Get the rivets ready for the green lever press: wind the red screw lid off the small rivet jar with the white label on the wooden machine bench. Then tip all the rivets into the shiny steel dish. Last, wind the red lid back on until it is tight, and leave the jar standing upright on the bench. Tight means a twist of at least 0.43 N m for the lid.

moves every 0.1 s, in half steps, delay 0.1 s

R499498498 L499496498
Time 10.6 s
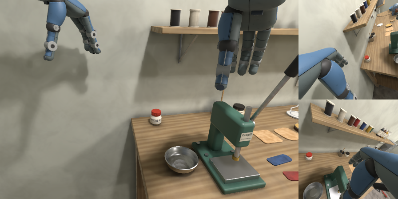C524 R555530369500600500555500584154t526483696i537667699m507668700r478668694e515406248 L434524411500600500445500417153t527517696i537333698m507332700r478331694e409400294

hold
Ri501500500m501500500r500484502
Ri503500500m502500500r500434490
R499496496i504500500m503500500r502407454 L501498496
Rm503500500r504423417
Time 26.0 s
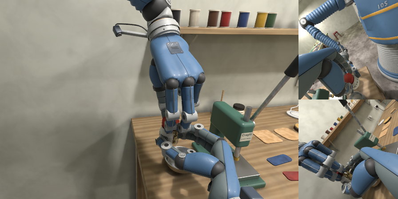C524 R517574356428500569569500572048t527537698i542611700m511612700r481569590e584490249 L515560357506600503460500592036t524457698i542397699m511395699r481431590e429434341

R487496493502538500500t502530493 L497494497500406498500t507468491i497516496m499514495
R487496493502538500500 L497494495500402498500
R487496493502538500500 L497494495500398498500t502468490i497517495m500512495e470446452
R485498492502538500500 L499494496500400498500
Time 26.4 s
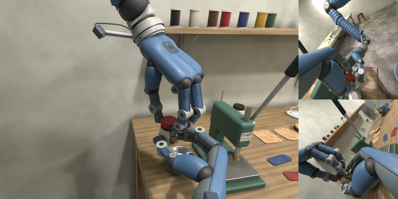C524 R517574356444500583583500556048t526536698i542609700m511611699r481569590e584497251 L515560357504600506419500559036t531458698i542395700m510397699r481431590e421423334

R485498494502538500500 L499496498500400498500e486458445
R482498496500538500500 L499496498500400498500t501468491
R482498496502538500500 L499496498500400498500
R482498496502538500500 L497496497502400500500
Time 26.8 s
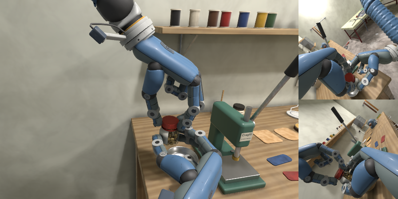C524 R517574355463501593593500537048t526536698i542609700m511611699r481569590e581506257 L516559357500600507400500505036t530458698i542395700m511397699r481431590e417414325

R482498496502538500500 L497496497502400500500
R482498498502538500500 L499494498502400500500e528502466
R484498498502536499500e456574541 L500496498502402499500
R484498498502532499500e465590517 L499496498502414500500t501468491
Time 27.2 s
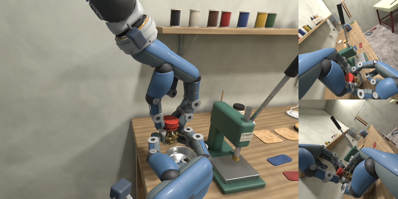C524 R516574355484500599599500516048t527536698i542609700m511610699r481569590e575517264 L515559358496600506414500449036t529458698i542396699m511397699r481431590e416411320

R484498498502528499500e479614483 L499496496502426500500
R484498498502524500500e489640448 L501496496502436500500e544524486
R486498499502522500500e486658427 L501496496500440500500e535530518
R490498498502522499500e476664418 L503496497500440500500e530540550
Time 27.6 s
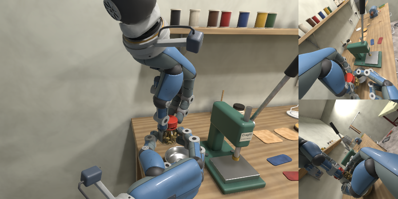C524 R515574355501501600600500499048t527536698i542609700m511610699r481569590e570534264 L515559358494600504445500417036t526458698i541396699m511396699r481431590e423412310

R492498498503522497500e461660421 L502496499500440500500e527548570
R492498498505524497500e443656427 L502496499500436500500e531558581
R490498500505526497500e423654433 L504494499500430500500e537572591
R490500500505530497500e403650441 L502494499498422501500e545582582
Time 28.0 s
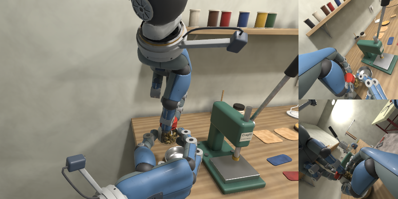C524 R515573355515502599599500485048t527536698i542609700m511610699r481569590e564560253 L515559358494600503478501403036t526458698i541396699m511395699r481431590e427417317

R490500500505532497500e388640450 L502492499498418501500e550590575
R490502500503532497500e382622460 L502492499498418501500e553592564
R490502500503528497500e394596471 L502492499498428500500e547586554
R492502498502522499500e412570480 L500494498498444500500e541570536
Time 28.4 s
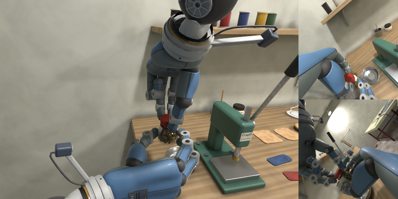C524 R515573355532501595595500468048t527535698i542609700m511610699r481569590e548583245 L515558358493600499524501403036t526458698i542396699m511395699r481431590e434429328

R494498499t502533492i498483496m499484495e445542489 L500496498498466500500
Re473520494
R496496499502502499500
Lt506469491
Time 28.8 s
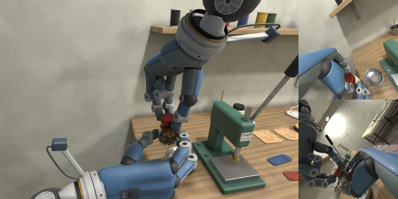C524 R515574355539501592592500461048t526536698i542609700m510610699r481569590e536592242 L515558358493600497543500410036t526458698i542396699m511395699r481431590e438436332

L499498498500500500500
hold
hold
R496496499
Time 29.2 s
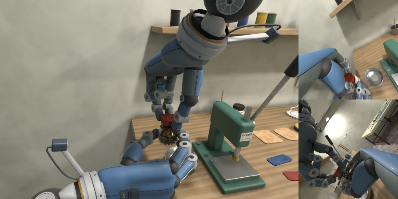C524 R515574355539500592592500461048t526536698i542609700m510610700r481569590e536592242 L515558358493600497543501410036t527458698i542396699m511396699r481431590e438437332

hold
hold
hold
hold
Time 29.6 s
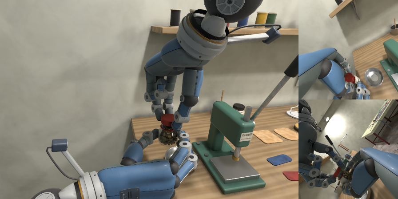C524 R515574355539500592592500461048t526536698i542609700m510610700r481569590e536592242 L515558358493600497543501410036t527458698i542396699m511396699r481431590e438437332

hold
hold
hold
hold
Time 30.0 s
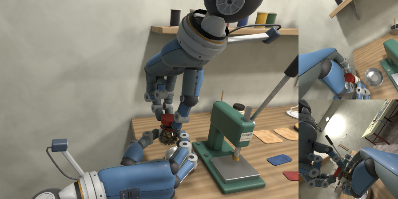C524 R515574355539500592592500461048t526536698i542609700m510610700r481569590e536592242 L515558358493600497543501410036t527458698i542396699m511396699r481431590e438437332

hold
hold
hold
hold
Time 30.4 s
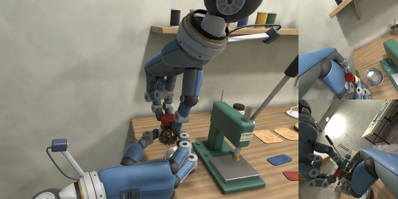C524 R515574355539500592592500461048t526536698i542609700m510610700r481569590e536592242 L515558358493600497543501410036t527458698i542396699m511396699r481431590e438437332

hold
hold
hold
hold
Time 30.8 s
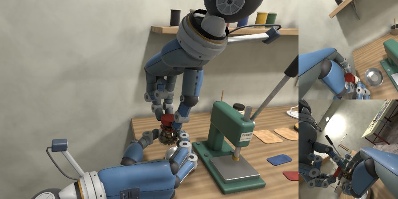C524 R515574355539500592592500461048t526536698i542609700m510610700r481569590e536592242 L515558358493600497543501410036t527458698i542396699m511396699r481431590e438437332

Lt504469491
hold
hold
hold
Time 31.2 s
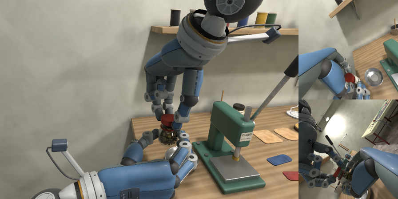C524 R515574355539500592592500461048t526536698i542609700m510610700r481569590e536592242 L515558358493600497543501410036t527458698i542396699m511396699r481431590e438437332

hold
hold
hold
hold
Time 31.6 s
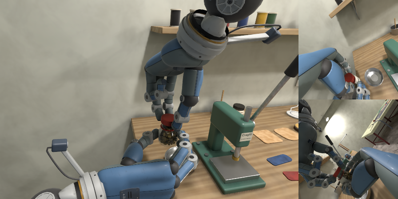C524 R515574355539500592592500461048t526536698i542609700m510610700r481569590e536592242 L515558358493600497543501410036t527458698i542396699m511396699r481431590e438437332

hold
hold
hold
hold
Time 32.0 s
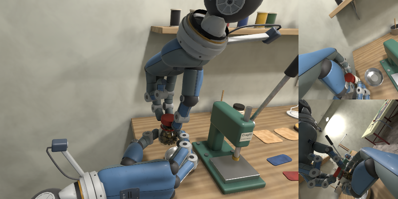C524 R515574355539500592592500461048t526536698i542609700m510610700r481569590e536592242 L515558358493600497543501410036t527458698i542396699m511396699r481431590e438437332

hold
hold
hold
hold
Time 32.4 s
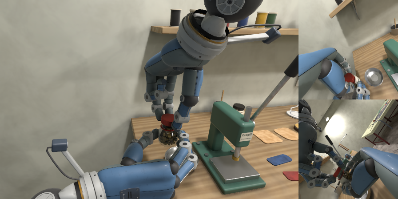C524 R515574355539500592592500461048t526536698i542609700m510610700r481569590e536592242 L515558358493600497543501410036t527458698i542396699m511396699r481431590e438437332

hold
hold
hold
hold
